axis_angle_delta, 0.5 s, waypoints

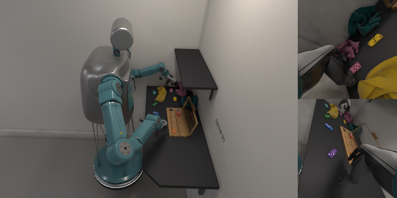R 343 -176 58, 1 0 -100, 65 76 0, 23, tips 17 21 107, 17 73 108, 6 44 74. L 457 387 40, 0 10 -99, -100 4 0, 23, tips 16 -20 106, 17 -72 107, 6 -44 74. Base. Camera 262 -981 961, 0 79 -61, 100 2 3

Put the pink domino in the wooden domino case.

right position: 0.0 0.0 0.0; thumb: 0.0 0.0 0.0; index: 0.0 0.0 0.0; middle: 0.0 0.0 0.0
left position: 0.2 0.5 -4.7; rotation: 0.22 -0.70 -0.68 0.5; thumb: 0.0 0.0 0.0; index: 0.0 0.0 0.0; middle: 0.0 0.0 0.1
base: 0.0 0.0 0.0
